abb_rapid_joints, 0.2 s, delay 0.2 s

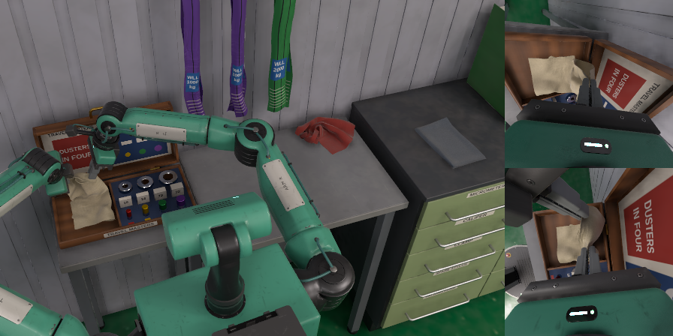R joints 104 2 -94 63 -70 70 -29, 682 153 126, 10 38 -92, 99 -4 10, 4. L joints 126 47 -123 104 92 -49 140, 682 228 131, 54 -22 -81, 83 -5 56, 2. Torso joints 461. Base. Camera -527 228 1282, 64 -30 -70, -40 -92 3
T_ROB_R: MoveAbsJ [104.0,1.7,-94.2,62.8,-70.3,70.1,-28.5], vmax, fine, tool0;
T_ROB_R: g_MoveTo 3.6;
T_ROB_L: MoveAbsJ [126.1,47.1,-122.8,104.0,92.0,-49.2,140.1], vmax, fine, tool0;
T_ROB_L: g_MoveTo 2.4;
Set_torso [460.6];
Set_base [0.0,0.0,0.0];

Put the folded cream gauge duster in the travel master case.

T_ROB_R: MoveAbsJ [104.4,3.5,-96.5,70.1,-73.5,67.2,-24.1], vmax, fine, tool0;
T_ROB_R: g_MoveTo 0.0;
T_ROB_L: MoveAbsJ [125.4,50.1,-123.5,110.2,84.3,-46.9,146.2], vmax, fine, tool0;
T_ROB_L: g_MoveTo 0.0;
Set_base [-0.1,0.0,0.0];
